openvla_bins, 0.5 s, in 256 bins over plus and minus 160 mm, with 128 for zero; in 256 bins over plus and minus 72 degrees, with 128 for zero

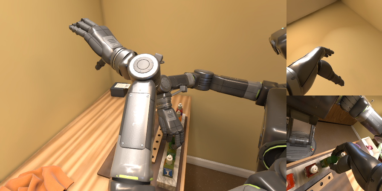R 115 177 562, 2 86 51, 36 47 -81, 22, tips 14 29 124, 23 67 125, 6 65 125, -10 43 56, -22 42 51. L -158 -143 436, -73 2 68, 29 92 28, 96, tips 15 12 123, 21 -106 124, 4 -106 125, -13 -107 122, -28 -104 102. Camera 574, -2 -87 -49

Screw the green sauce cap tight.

128 129 128 130 209 174 20 128 128 128 128 128 128 128 128 128 128 128 128 128 128 128 128 128 128 128 128 128 255 128 128 128 128 128 128 128 128 128 128 128 128 128 128 128
